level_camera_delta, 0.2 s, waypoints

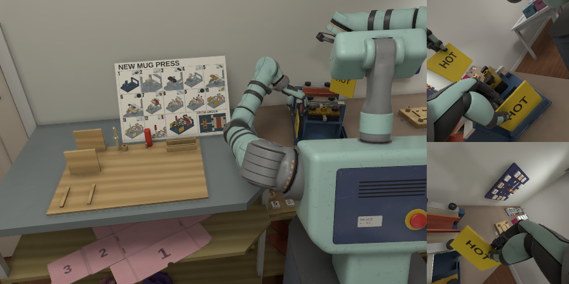R 453 440 1096, 0 100 0, 85 0 53, 0, tips 13 33 104, 18 44 106, 4 46 105. L 293 597 1103, 13 99 -7, -97 14 20, 12, tips 12 -27 104, 18 -52 105, 3 -52 105. Base. Camera 688, -2 54 84, 100 3 0

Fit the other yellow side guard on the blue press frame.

R503498485501524499501t503516493i498488495m500496498 L500476500501497500500t500500500i500500500m500500500 B500500500
